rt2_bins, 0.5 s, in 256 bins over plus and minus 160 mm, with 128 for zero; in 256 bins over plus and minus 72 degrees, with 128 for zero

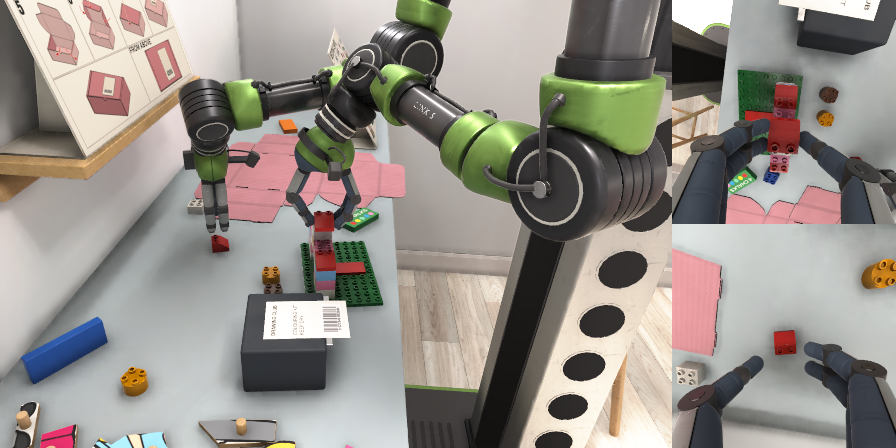R 510 -97 819, 0 0 -100, -31 95 0, 44, tips 0 -31 145, 12 30 147, -12 30 146. L 302 -1 886, 0 0 -100, 98 18 0, 28, tips 0 23 145, 12 -23 147, -12 -23 146. Base. Camera 254 698 1281, 3 -86 -50, -100 -6 3

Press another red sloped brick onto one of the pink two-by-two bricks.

0 128 128 128 128 128 128 166 128 128 128 128 128 128 128 128 128 128 128 108 128 129 128 229 128 128 128 128 128 128 128 128 128 128 128 128
